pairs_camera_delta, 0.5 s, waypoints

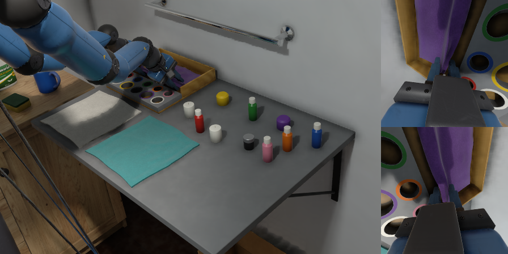R -49 -157 1670, 49 43 76, 54 -83 12, 24. L -178 -222 1791, 49 43 76, -54 83 -12, 24. Base. Camera 846, -12 -82 -57

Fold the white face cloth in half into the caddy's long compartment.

R: position x=-11 y=-12 z=-19 rotation rx=-0.1 ry=+0.0 rz=+0.0 | L: position x=-12 y=-12 z=-20 rotation rx=-0.1 ry=+0.0 rz=+0.0 | base forward=+0 left=+0 turn_left=+0.0
